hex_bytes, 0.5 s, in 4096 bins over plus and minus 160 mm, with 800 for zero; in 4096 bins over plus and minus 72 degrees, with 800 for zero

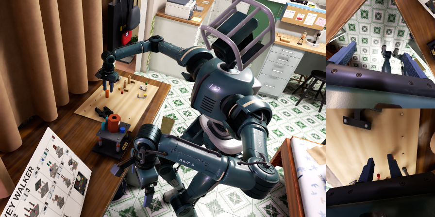R -209 823 1165, 0 100 0, -96 0 28, 32. L 25 639 414, 0 100 0, -37 0 93, 110. Base. Camera 930, 9 62 78, 99 -15 0

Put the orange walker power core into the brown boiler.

6069338F88048007FFB4D800800800800800800000800800800
